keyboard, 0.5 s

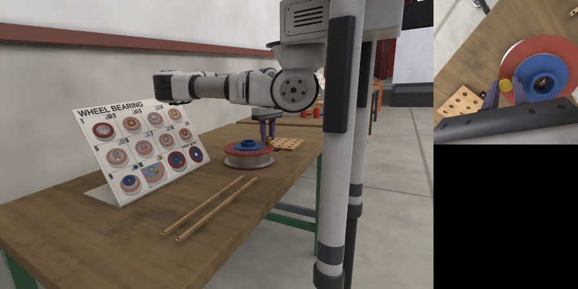R 179 236 947, 0 100 0, -89 0 -45, 26. Base. Camera 324, -2 25 97, 100 7 0

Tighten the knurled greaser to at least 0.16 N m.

> e37 x26
